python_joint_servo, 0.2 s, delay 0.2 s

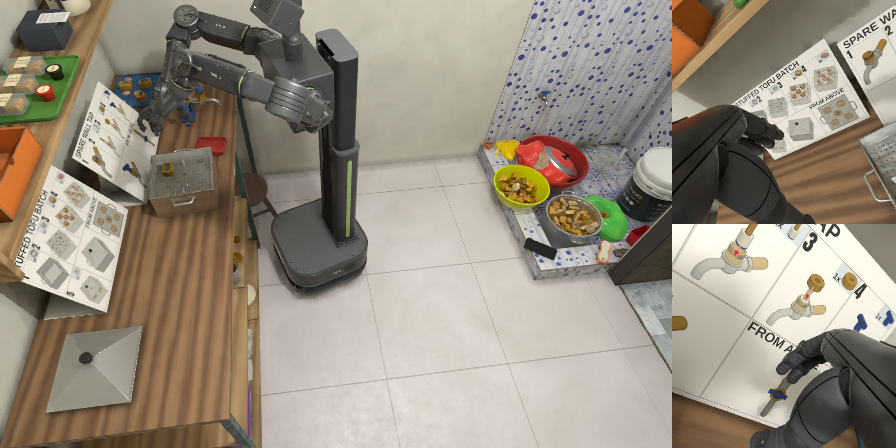R joints 108 42 -124 107 53 -74 110, 570 -235 152, 7 -4 -100, 83 -56 8, 54, tips 12 6 105, 20 73 106, 5 73 106, -8 34 55, -18 33 50. L joints 151 39 -122 108 104 -70 62, 487 142 436, 0 0 -100, -100 0 0, 81, tips 13 10 103, 18 -89 104, 3 -90 105, -11 -90 102, -24 -88 86. Torso joints 740. Base. Camera 476 1242 1266, -25 -55 -80, -91 42 0
right.servo_j([1.881, 0.738, -2.167, 1.868, 0.926, -1.284, 1.912])
right.gripper.move(0.054)
right.move_thumb(0.012, 0.006, 0.105)
right.move_index(0.020, 0.073, 0.106)
right.move_middle(0.005, 0.073, 0.106)
right.move_ring(-0.008, 0.034, 0.055)
right.move_little(-0.018, 0.033, 0.050)
left.servo_j([2.641, 0.678, -2.126, 1.890, 1.810, -1.214, 1.077])
left.gripper.move(0.081)
left.move_thumb(0.013, 0.010, 0.103)
left.move_index(0.018, -0.089, 0.104)
left.move_middle(0.003, -0.090, 0.105)
left.move_ring(-0.011, -0.090, 0.102)
left.move_little(-0.024, -0.088, 0.086)
torso.move(0.740)
base.move(0.000, 0.000, 0.000)

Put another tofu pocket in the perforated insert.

right.servo_j([1.909, 0.943, -2.219, 1.790, 0.957, -1.317, 1.896])
right.move_ring(-0.008, 0.033, 0.055)
right.move_little(-0.017, 0.033, 0.050)
